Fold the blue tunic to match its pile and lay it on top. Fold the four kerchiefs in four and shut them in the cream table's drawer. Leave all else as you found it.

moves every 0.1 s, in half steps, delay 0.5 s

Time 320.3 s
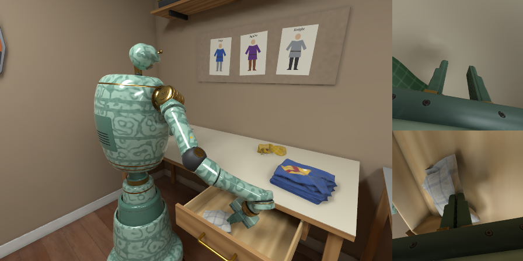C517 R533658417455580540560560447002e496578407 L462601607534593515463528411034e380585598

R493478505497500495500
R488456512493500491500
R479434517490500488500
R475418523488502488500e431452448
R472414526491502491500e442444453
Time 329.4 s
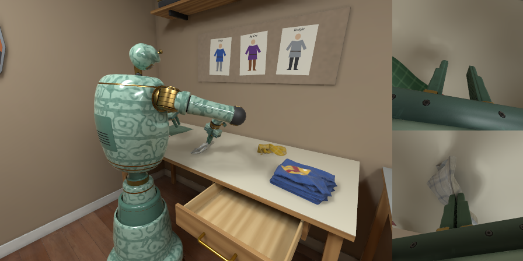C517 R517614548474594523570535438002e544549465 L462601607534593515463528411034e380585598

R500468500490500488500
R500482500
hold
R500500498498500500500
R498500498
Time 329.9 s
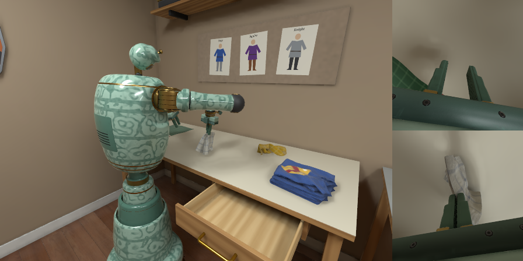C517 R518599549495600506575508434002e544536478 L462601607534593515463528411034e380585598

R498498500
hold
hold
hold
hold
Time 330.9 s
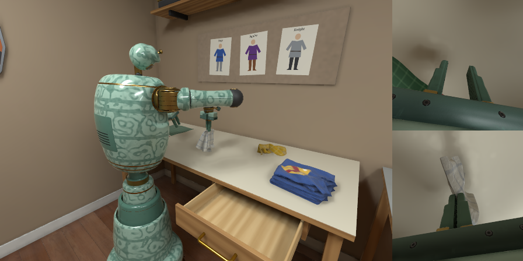C517 R518594549500600500575500434002e544532482 L462601607534593515463528411034e380585598

hold
hold
hold
hold
hold
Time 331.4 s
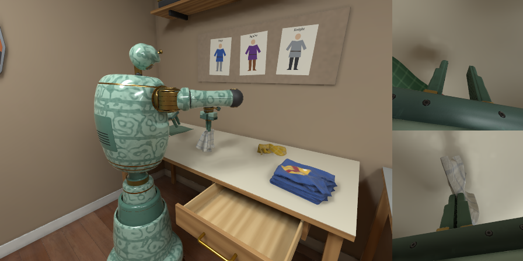C517 R518594549500600500575500434002e544532482 L462601607534593515463528411034e380585598

hold
R508502489498500498500
R517506476495500495500
R527508463493498491500
R533510454490498488500
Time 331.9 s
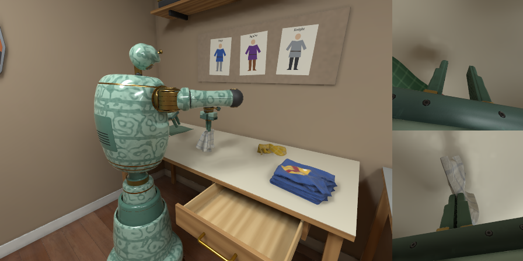C517 R518594549500600500575500434002e544532482 L462601607534593515463528411034e380585598

R533512452488500488500
R530514458488500486500
R518524472486500484500
R504532488484500482500
R489536507484500482500
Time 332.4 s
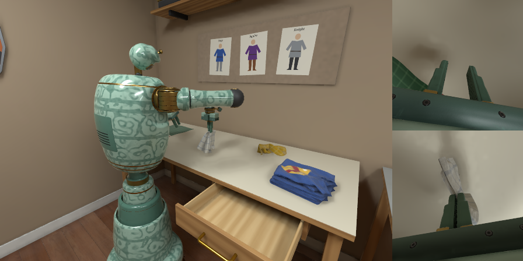C517 R522596543505600496575494434002e545531478 L462601607534593515463528411034e380585598

R479540517486500484500
R473542522488500486500
R470540524490500488500
R468538526490500488500
R468536526491500489500
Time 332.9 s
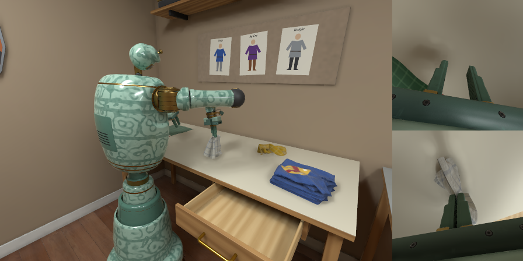C517 R527603536519597483573474436002e544532483 L462601607534593515463528411034e380585598

R468536528491498489500
R468534528491498489500
R466532528491500491500
R466530529493500491500
R464530529493500491500
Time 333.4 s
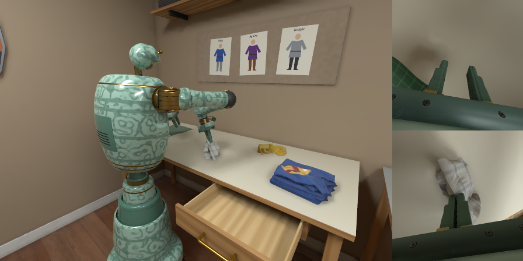C517 R520614543531591472568458440002e535537502 L462601607534593515463528411034e380585598

R463528531493500491500
R461524533493500491500
R461518533495500491500
R468512528497498494500
R477508521497498495500
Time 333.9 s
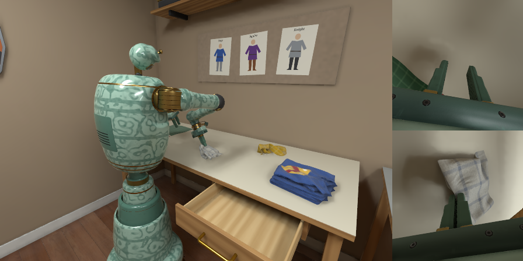C517 R512623550539585465565448444002e525542515 L462601607534593515463528411034e380585598

R486504510
hold
hold
hold
hold
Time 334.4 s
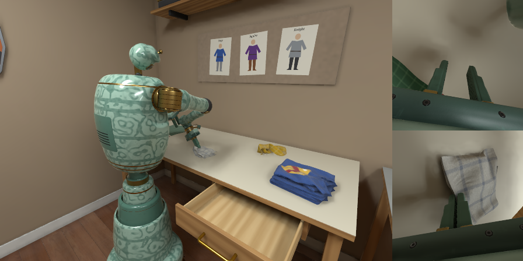C517 R502629558546580460560439448002e509549527 L462601607534593515463528411034e380585598

R500500500500500500506
hold
R500498498500500500508
hold
R500500500
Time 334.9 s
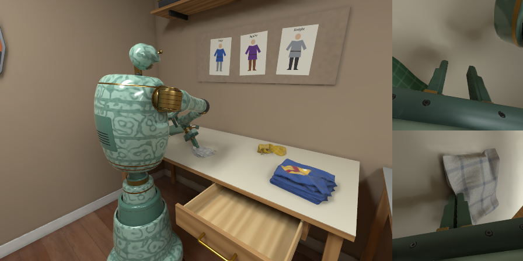C517 R500630560546579460560438448002e506550528 L462601607534593515463528411034e380585598

hold
hold
hold
R489492509500500500503
R477484517502500502508
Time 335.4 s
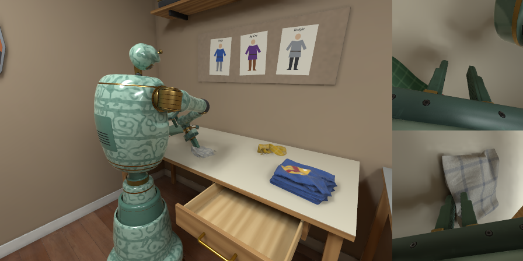C517 R500629560546579459560438448012e506550528 L462601607534593515463528411034e380585598

R475472521505496509500
R477460519506492515505
R489460509507488519500
R498464498507484521500
R510476487505478519500e553492465
R519486478504474515505e554502459
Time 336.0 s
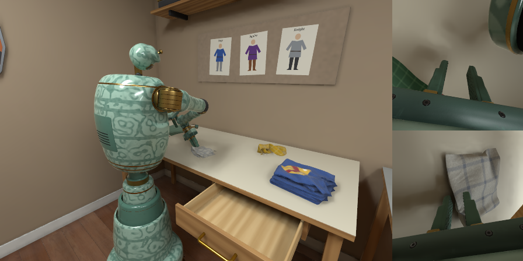C517 R498628562546579460560439448020e504549529 L462601607534593515463528411034e380585598

R522492473502474514500
R522492473500474514503
R524492473502472514500
R524494473502472514500
R522492473502474514500
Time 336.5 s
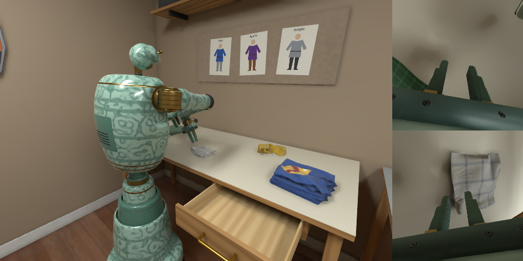C517 R496619563536589471576454454025e514543525 L462601607535593515463528411034e380585597

R522492473502474512505
R522492473502472514500
R520492473502472514503
R522492473502474514500
R522492473502474514500
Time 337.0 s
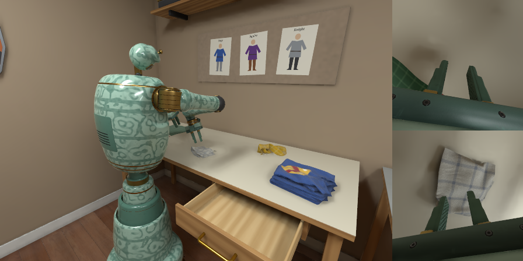C517 R503616556529594483592468478033e530544509 L462601607534593515463528411034e380586598

R522492473502474514500
R520492473502472514505
R520492473502472514500
R522490473502474514500
R520490473502474514500
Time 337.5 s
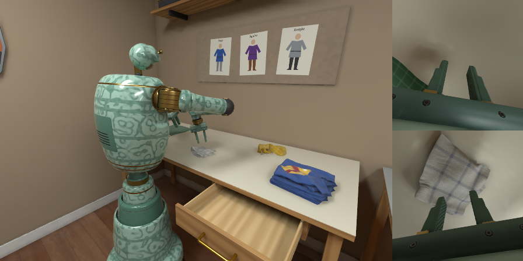C517 R508614549521597491598479500041e537546496 L462601607534593515463528411034e380586598

R518492474502474512504
R515494478503478510500
R512494484503484508500
R505496491
hold
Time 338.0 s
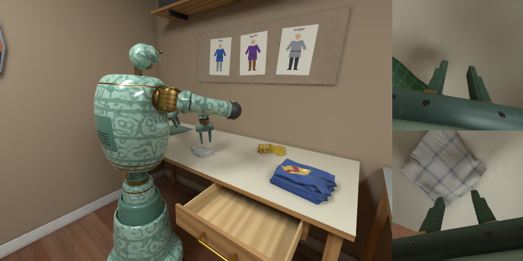C517 R514612541508600497596493525046e543547480 L462601607534593515463528411034e380586598

R500500500
hold
hold
hold
R500512500498500502500
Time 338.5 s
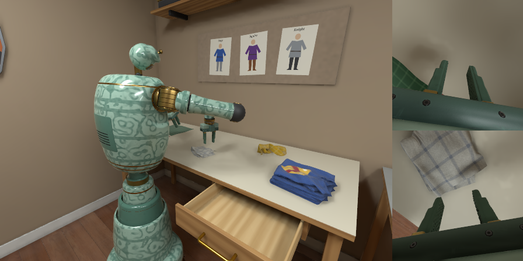C517 R518610536500600500591500542050e544547469 L462601607534593515463528411034e380586598

R502526500497502504495
R504540501497504506500
R504552501497504506496
R502556500497502504500
R502554500
R502544500500502502500
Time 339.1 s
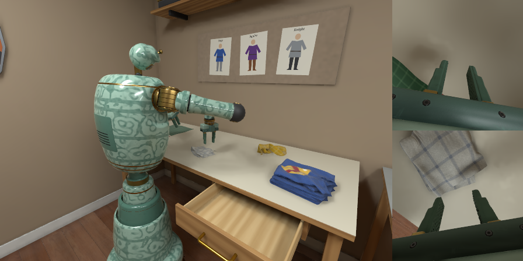C517 R518612537499600499591501541050e544549470 L462601607534593515463528411034e380586598

R500532498
R498516498
hold
hold
hold
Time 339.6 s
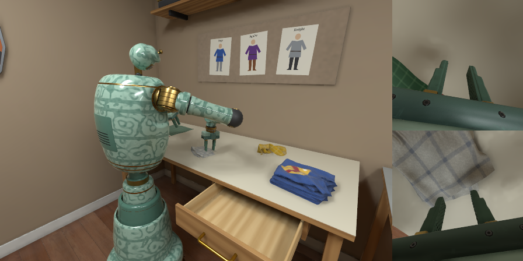C517 R520627537495600497592506539044e541556471 L462601607534593515463528411034e380586598

R500500500
hold
hold
R498502500
hold
R500502500
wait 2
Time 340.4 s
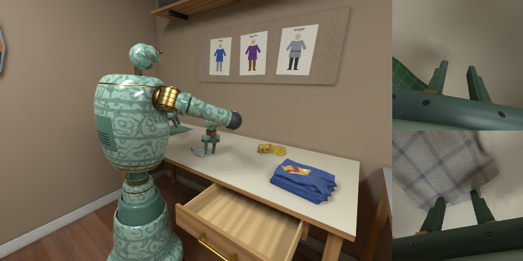C517 R520630537494600497592506538044e541558471 L462601607534593515463528411034e380586598

R498500498500500500503
R498498498
R498496498500498500509
R496496497
R493498495500496500510
R491500495
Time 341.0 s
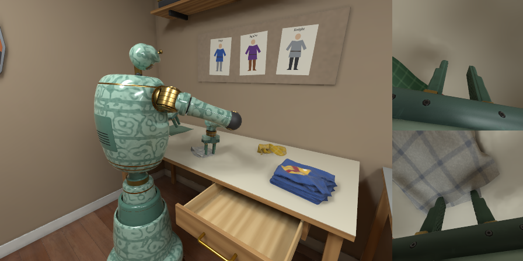C517 R519631537494600497592506538044e541558471 L462601607534593515463528411034e380586598

R491502495500496500509
R491502495500496500500
R491502493500496500507
R491502493500496500500
R493502495500496500503
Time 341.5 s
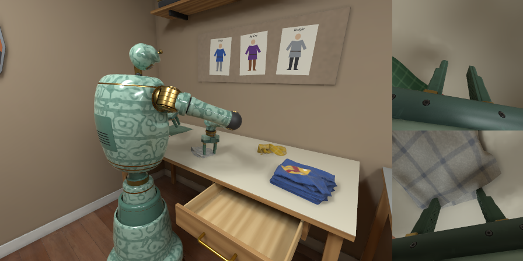C517 R518630536494600497591506540063e541558471 L462601607534593515463528411034e380586598

R494500497
R496500497
R498502500
R498502500
hold
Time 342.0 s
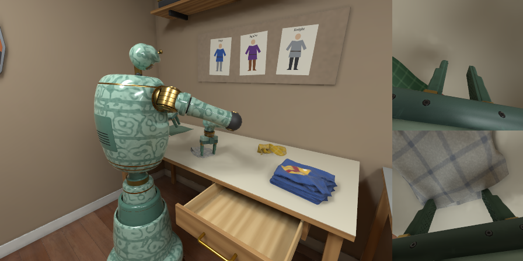C517 R516631534495600497590506544082e541558470 L462601607534593515463528411034e380586598

hold
R500500498502500498500
R500502498505500495500
R500502500505500493500
R498504500
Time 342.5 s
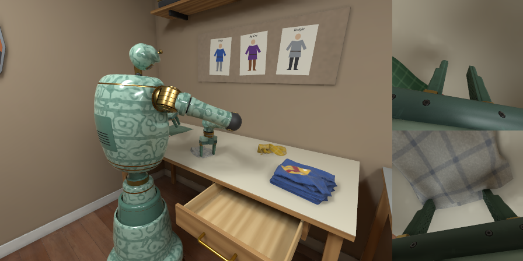C517 R515631534495600496589506544082e541559470 L462601607534593515463528411034e380586598

hold
R500504500
hold
hold
R500504498500498500503
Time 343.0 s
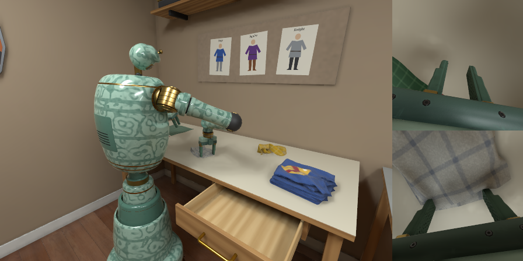C517 R515632534498600499590502544082e541559469 L462601607534593515463528411034e380586598

R500504500500498500503
R502504500500498500508
R502504502500496500500
R503504505500494500508
R505504507500492500500
R507502507500492500506
R505502505500492500500
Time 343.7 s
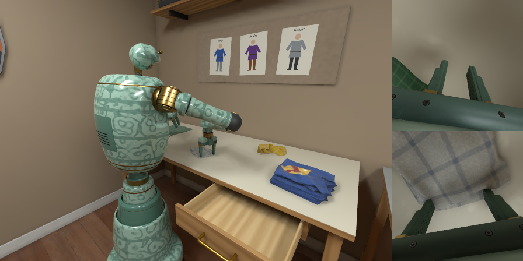C517 R515632534499600500589501545085e541559469 L462601607534593515463528411034e380586598

R503504505500494500500
R503504505500496500500
R504502503500496500500
hold
R502504500500500500503
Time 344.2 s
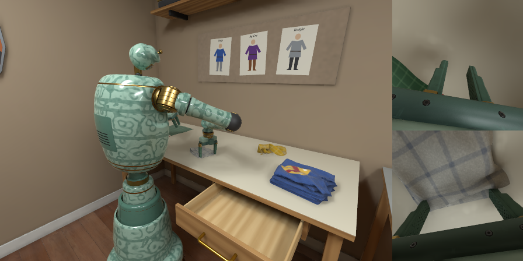C517 R517632536499600500586501550103e540559470 L462601607534593515463528411034e380586598

hold
hold
hold
hold
R500486500500500500497
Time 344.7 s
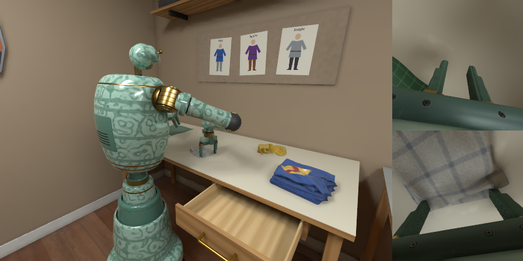C517 R517632537499600500585501553104e540559470 L462601607534593515463528411034e380586598

R500468500498502500493
R498450502500506498500
R496442501500510498500
R491452505502518498500
R487470508502526498495
R482480510502530500500
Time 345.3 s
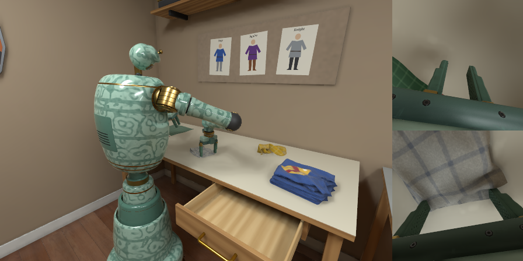C517 R517630537499600500585501553098e541559470 L462601607534593515463528411034e380586598

R480482511504532501497
R480482511504532499500
R482482512504530499497
R482482510504530501500
R481482509504532501497
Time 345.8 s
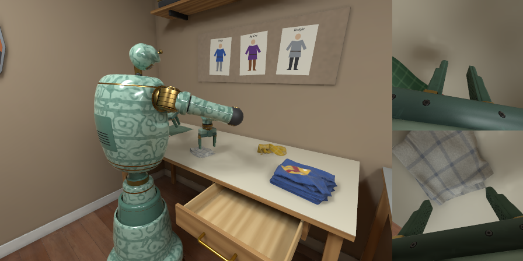C517 R515618538500600502594499535093e543552472 L462601607534593515463528411034e380586598

R481482509504532499500
R480482511504532499497
R482482512504530501500
R482482510504530501496
R483482508504530499500
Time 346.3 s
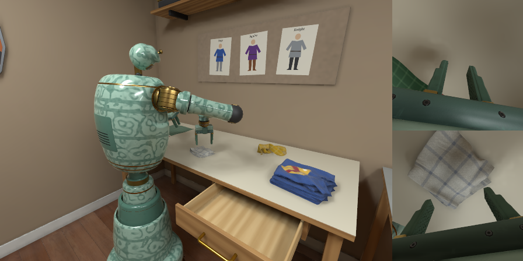C517 R510614541502600505600498509084e543550475 L462601607534593515463528411034e380586598

R482482510504532499497
R482482512504532501500
R482482510504530501497
R482482510502530498500
R482482510502530498500
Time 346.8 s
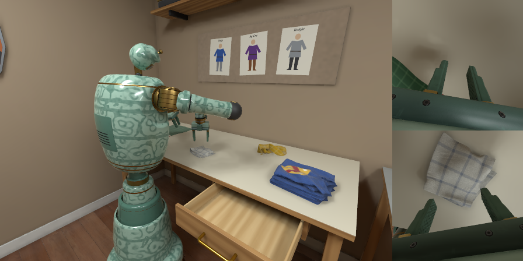C517 R505609544504600508598498478077e543547480 L462601607534593515463528411034e380586598

R485484508504526501500
R489488505504518501500
hold
R498498500500502500500
hold
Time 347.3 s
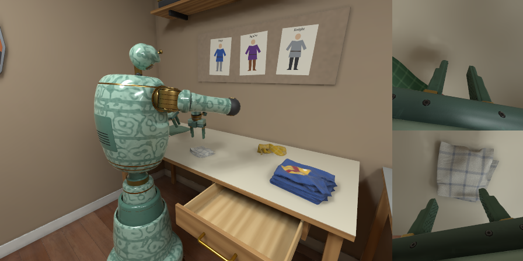C517 R500604547508599510587498450071e542543486 L462601607534593515463528411034e380586598

hold
R499506506494502497496
R498512514489506492491
R495520522484508488500
R494524527478510483495
R494524529476510483500
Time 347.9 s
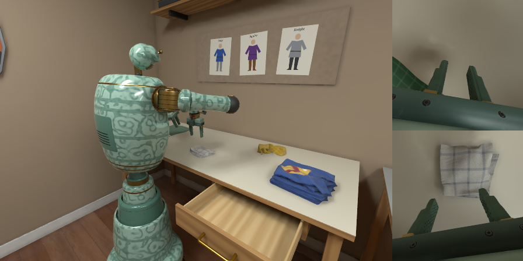C517 R498602548509599511581499441071e541541489 L462601607534593515463528411034e380586598

R494524529476510483495
R494524527476512483500
R494522529476512483495
R494522529478510483500
R494524529478510483495
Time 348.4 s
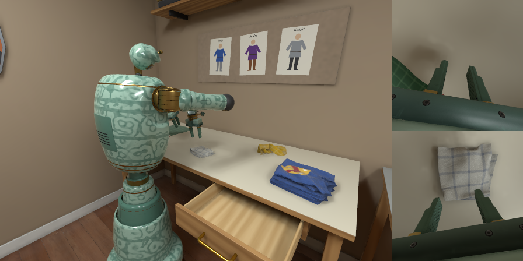C517 R498607552518598497576485437057e535539502 L462601607534593515463528411034e380585598

R494524527476512483500
R492522525480510483500e423534544
R494512515489506490500e457546516
R498504502497502495500e491550493
Re504550482
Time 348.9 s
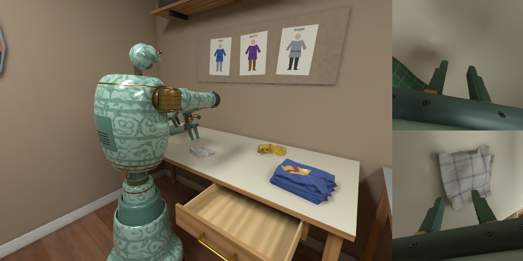C517 R496614561532591472565458436047e519539522 L462601607534593515463528411034e380585598

Re503550482
Re498548484
Re496544485
R500506500498500500500e487540490
R502528498495500495500e470540496
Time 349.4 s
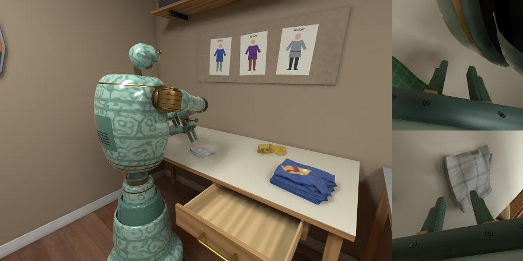C517 R494618566539581456554442440042e504549529 L462601607534593515463528411034e380585597

R507544493491500491497
R517540480493500493500
R526528473497498495500e518514484
R528514472e534496485
R521504477e532488488
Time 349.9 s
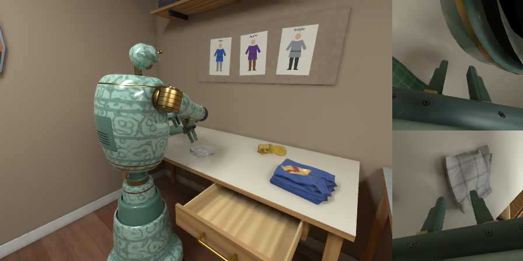C517 R495619566539581456554441440042e503561525 L462601607534593515463528411034e380586598

R510500487
hold
hold
hold
hold
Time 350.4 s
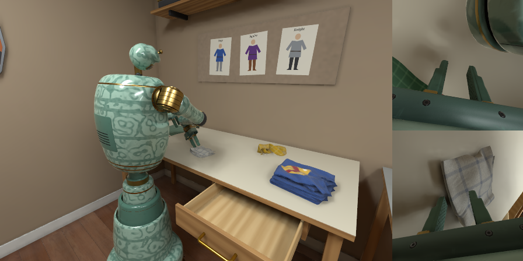C517 R501628560543577452551436443039e504566522 L462601607534593515463528411034e380585597

R498500502500502500491
R495504503500502500481
R495506505500500500500e493496507
R495506505500498500491e493494509
R495504505e493496507
R495504503500500500489e493496505
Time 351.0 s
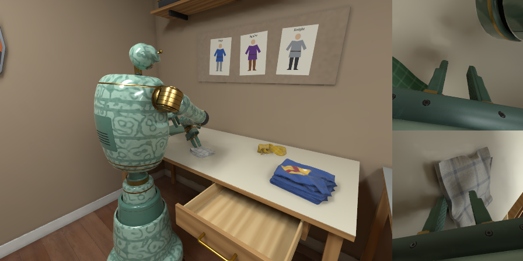C517 R501628559543577452551436443039e505566522 L462601607534593515463528411034e380585597

R495504503e491496507
R495504503e491498507
R495504503e495500503
Re500500502
hold
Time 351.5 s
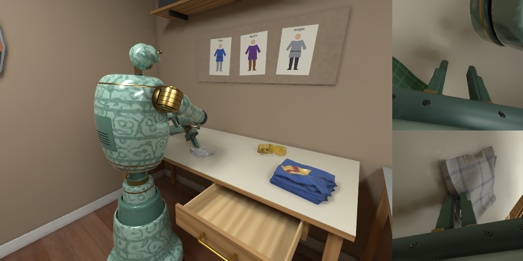C517 R500630561543576452551435443002e502565524 L462601607534593515463528411034e380585598

hold
R500500498
hold
hold
R503486494
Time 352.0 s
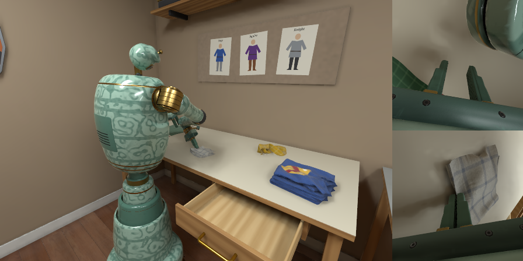C517 R499631562543576452551435443002e501565525 L462601607534593515463528411034e380586598

R508472489502498502500e535462499
R514456484504498503500e549440499
R517444478504498503500e554434491
R518440474503498505500
R520440475503498505500
R522442475503496505500
R524444473505494507500
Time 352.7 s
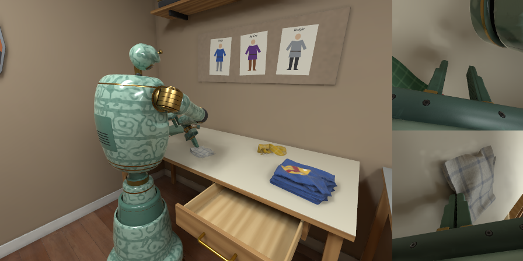C517 R500628561543577453552436443002e505561525 L462601607534593515463528411034e380586598

R524444471505494507500e545444466
R524444471505496507500
R522444473505496509500
R522446473505494507500
R519456478505496505500
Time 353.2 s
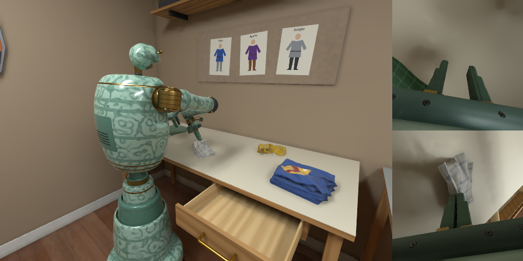C517 R505612554542581458556441442002e519545520 L462601607534593515463528411034e380586597

R512470484503498505500
R507482491
hold
hold
hold
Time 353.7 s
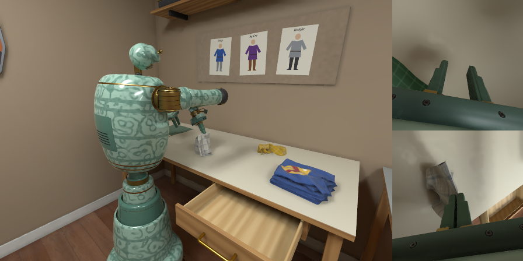C517 R512597547539586465563448442002e531532509 L462601607534593515463528411034e380585597

hold
hold
hold
hold
hold
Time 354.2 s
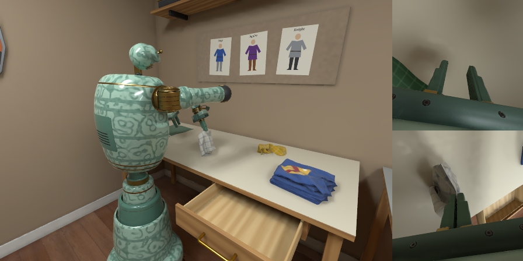C517 R514593545537587467565450442002e533529505 L462601607534593515463528411034e380585597

hold
hold
hold
R500500498
R511502491
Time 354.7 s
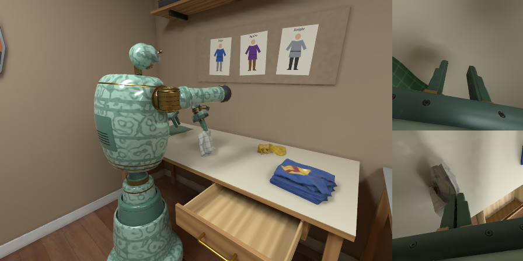C517 R514593545537587467565450442002e533529505 L462601607534593515463528411034e380585597

R523506481500498500500
R536510471e524518461
R545512464e525522455
R543518466498500500500e523522455
R534524474
R515534492
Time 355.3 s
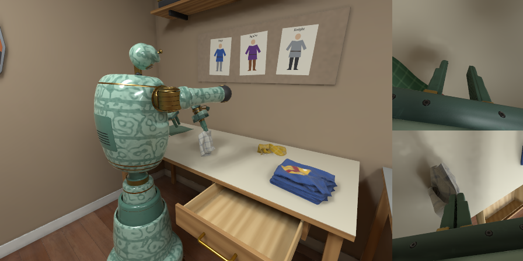C517 R515593544537587467565450442002e534529504 L462601607534593515463528411034e380585597

R495542509
R481548522
R472546528498498498500
R465546531499498496500
R463544533499500496500e466538544
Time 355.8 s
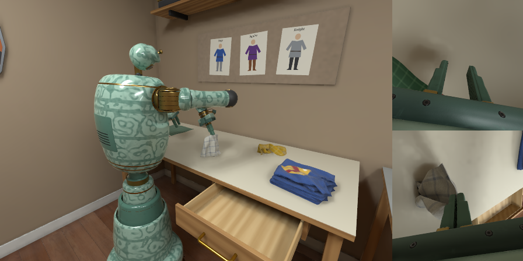C517 R525598536538586467565450443002e540534493 L462601607534593515463528411034e380586598

R463542533499500496500e462540543
R463540533499500496500
R463538533497500495500
R461538533495498495500
R459536535497498495500
